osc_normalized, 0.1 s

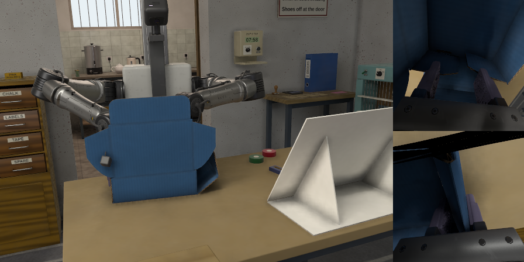R 607 -166 39, 0 -1 -100, 2 -100 1, 28. L 611 61 85, 2 0 -100, -100 -2 -2, 60. Base. Camera 1623 -72 431, -96 15 -24, 16 99 -3

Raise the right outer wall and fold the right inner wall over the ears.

[-0.001, -0.021, -0.004, 0.012, 0.007, 0.000, 0.62, 0.000, 0.000, 0.000, 0.000, 0.000, 0.000, -0.29, 0.000, 0.000, 0.000]
